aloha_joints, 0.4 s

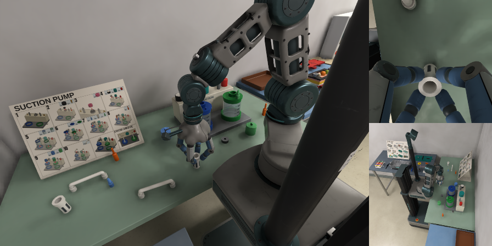R joints 44 -118 12 125 0 43 118, 266 185 64, 0 0 -100, 72 -70 0, 30, tips 0 -25 157, 24 0 158, 0 24 158, -25 0 158. Torso joints 587. Base. Camera -130 376 534, 75 -30 -59, -43 -90 -9
[0.771, -2.060, 0.207, 2.175, -0.001, 0.758, 2.059, 0.19, 0.000, -0.025, 0.157, 0.024, 0.000, 0.158, 0.000, 0.024, 0.158, -0.025, 0.000, 0.158, 0.587, 0.000, 0.000, 0.000]

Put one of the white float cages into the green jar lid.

[0.771, -2.059, 0.189, 2.171, -0.001, 0.781, 2.058, 0.08, 0.000, -0.014, 0.152, 0.006, 0.000, 0.149, 0.000, 0.007, 0.149, -0.007, 0.000, 0.149, 0.587, 0.000, 0.000, 0.000]
